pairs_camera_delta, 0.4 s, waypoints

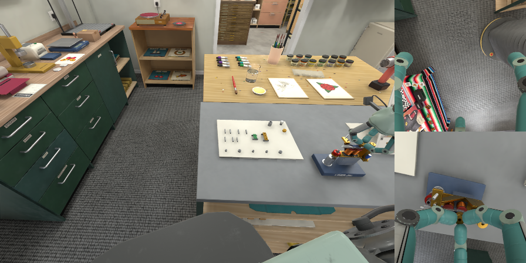R 554 43 563, 1 63 78, 94 26 -21, 10, tips 0 -13 133, 11 6 133, -11 7 132. L -519 62 174, 0 71 71, 95 -22 22, 142, tips 0 82 147, 71 -41 147, -71 -41 147. Base. Head -18 45. Camera 565, 0 -70 -71

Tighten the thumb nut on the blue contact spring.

R: position x=+0 y=+0 z=+1 rotation rx=+0.1 ry=+2.6 rz=+3.4 grip=-1 thumb thumb_x=+0 thumb_y=-1 thumb_z=+0 index index_x=+1 index_y=+0 index_z=+0 middle middle_x=-1 middle_y=+0 middle_z=+0 | L: position x=+0 y=+0 z=+0 rotation rx=+0.1 ry=+0.0 rz=+0.0 | base forward=+0 left=+0 turn_left=+0.0 | head pan=+0.1 tilt=+0.0
